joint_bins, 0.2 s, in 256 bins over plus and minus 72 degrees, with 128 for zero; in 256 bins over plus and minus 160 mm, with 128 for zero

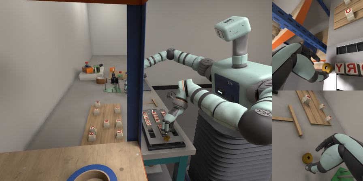R joints 97 85 -97 85 128 -40 -11, 623 -377 29, 0 0 -100, 87 50 0, 26, tips 13 13 105, 13 65 105, 6 36 62. L joints 91 59 -67 122 110 -140 169, 520 172 66, 0 0 -100, -78 -63 0, 20, tips 13 -17 104, 13 -62 105, 5 -37 62. Torso joints 138. Base. Camera 744 680 470, -15 -92 -37, -99 16 2

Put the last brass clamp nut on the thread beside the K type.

128 128 128 128 128 128 129 82 128 128 128 128 128 128 128 128 128 128 128 128 128 128 128 128 65 128 128 128 128 128 128 128 128 128 128 128 128 128
